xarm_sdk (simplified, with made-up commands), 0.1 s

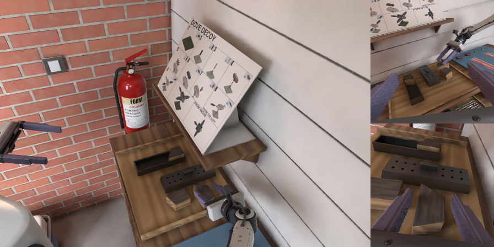R 559 -413 70, 61 61 -50, 70 -71 0, 70. L 397 89 296, 37 -91 -17, -93 -37 -4, 128. Camera -29 -520 901, 72 24 -64, 33 -94 2
right.set_servo_cartesian([559.4, -412.9, 69.7, -179.9, -60.0, 44.7])
right.set_gripper_position(465)
left.set_servo_cartesian([396.8, 89.1, 296.2, -166.9, -79.9, -81.4])
left.set_gripper_position(850)

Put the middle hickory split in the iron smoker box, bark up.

right.set_servo_cartesian([562.8, -409.6, 57.4, -180.1, -59.9, 44.7])
